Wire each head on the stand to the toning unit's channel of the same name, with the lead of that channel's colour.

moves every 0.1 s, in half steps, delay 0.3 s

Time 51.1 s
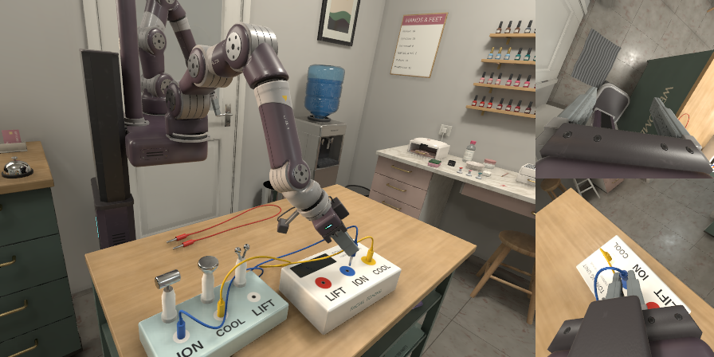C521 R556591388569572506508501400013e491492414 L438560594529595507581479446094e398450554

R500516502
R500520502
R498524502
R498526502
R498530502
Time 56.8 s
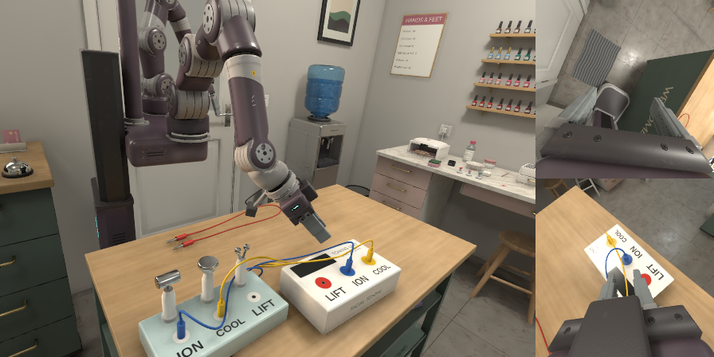C521 R535582389569572503507497400031e477480415 L438560593529595507581479446094e398450554

R440518529446506515500
R434520530442506525500
R425522533439506536500e525508560
R415526537439508551500e548516563
R404528542441508563500e572526570
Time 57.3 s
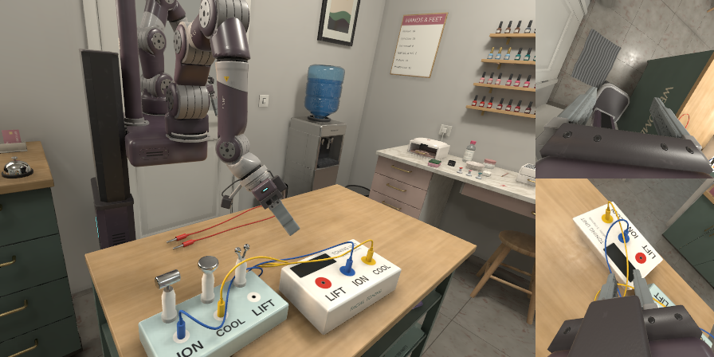C521 R519587397562572468506455411031e475478427 L438560593529595507582479446094e398450554

R395528545450508576500
R393528547463508586500
R393528551480510590500
R394530557496510592500
R395534561515510591500
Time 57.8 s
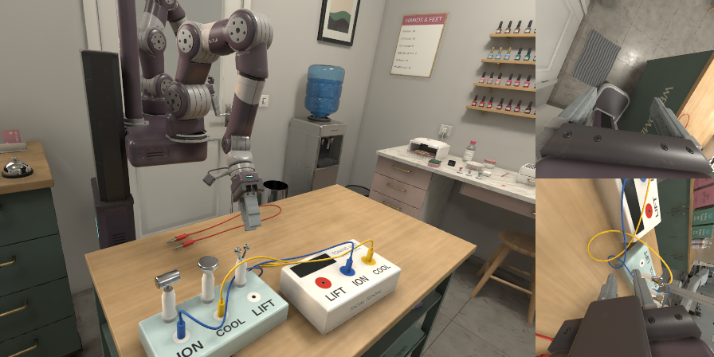C521 R494594408516572433537432436031e492484444 L438560594529595507581479446094e398450553

R399538562527512586500
R408542559534510567500
R417544552534508549500
R437542536525506527500
R457538521513504512500
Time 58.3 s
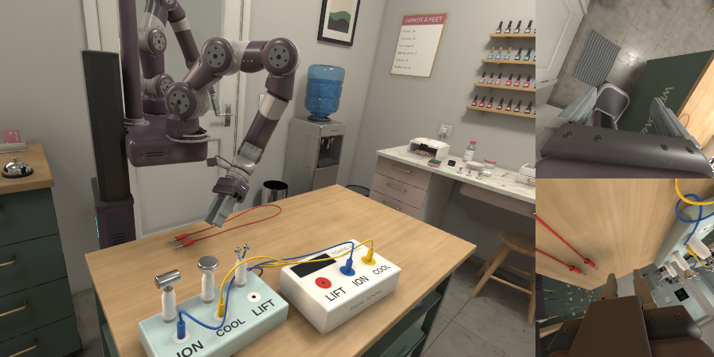C521 R468603423456570443567483428031e511497453 L438560594529595507581479446094e398450554

R479522509
R493508505
R500500502
hold
R498502498
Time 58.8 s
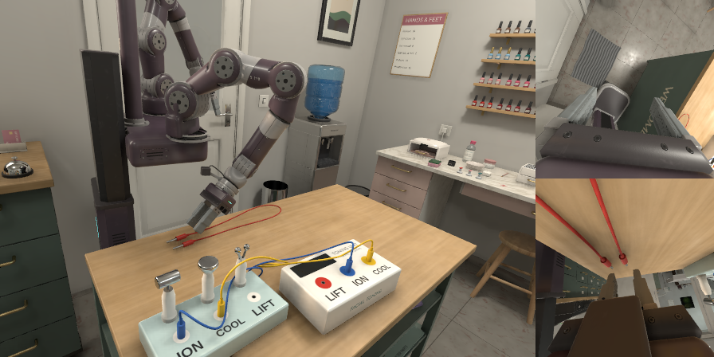C521 R458611429446569452566500425031e514507452 L438560594529595507581479446094e398450554

R491516489500494500500
R482532482500490500500
R484538486500490500500
R491536493
R496524498
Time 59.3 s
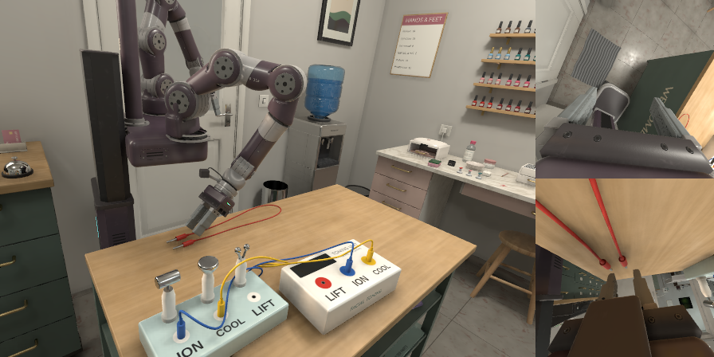C521 R456614427447569451568500427031e514511449 L438560594529595507581479446094e398450554

R498512500
hold
hold
R500498500500500498469
hold
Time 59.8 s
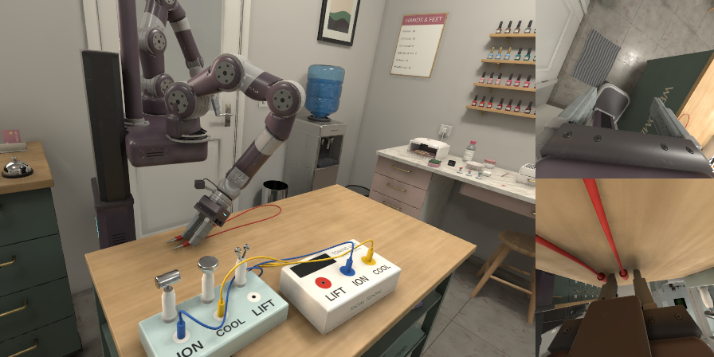C521 R455620426449569449570500429031e514518448 L438560594529595507581479446094e398450554

hold
hold
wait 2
R500464498500502500500
R505424493496506498500
R512396483484526486500
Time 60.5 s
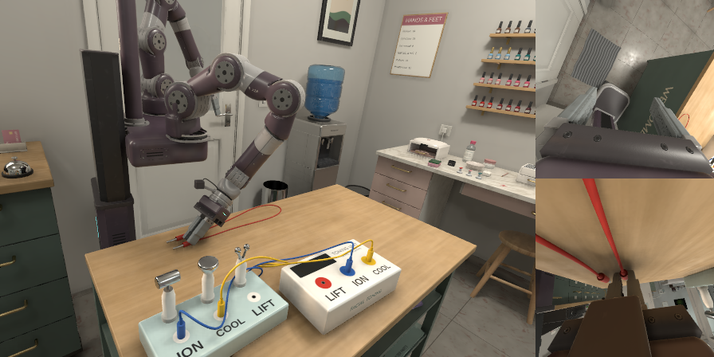C521 R455620426449570450570500429012e513518447 L438560594529595507581479446094e398450554

R519386474471548474500
R527394465460566465500
R531410460455576462500
R536422456451580461500
R540426453448580463500
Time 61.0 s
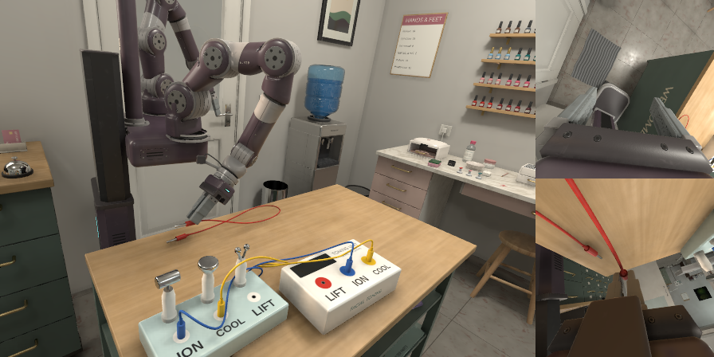C521 R460596420447571453544476414012e504488443 L438560594529595507581479446094e398450554

R545434447448578465500
R550440444448578465500
R552444440446580467500
R555450436446580469500
R557458435445578471500
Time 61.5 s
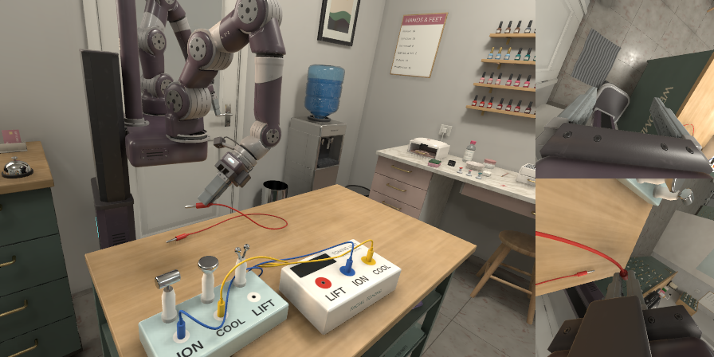C521 R470578407440571462469436429012e490470440 L438560594529595507581479446094e398450554

R559464433443578470500
R559470431443578472500
R559476431443578474500
R560486429442578478500
R562496427440578480500
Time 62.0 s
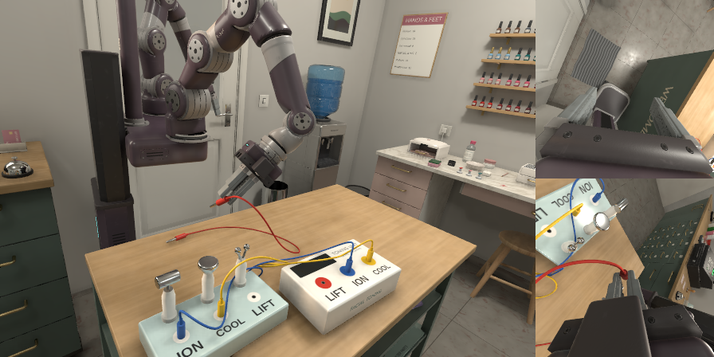C521 R485567390436572472425434505012e489472433 L438560594529595507581479446094e398450554

R562510429440578480500
R557524433440576482500
R550552440440576484500
R539580451443570487500
R517602478459550491500
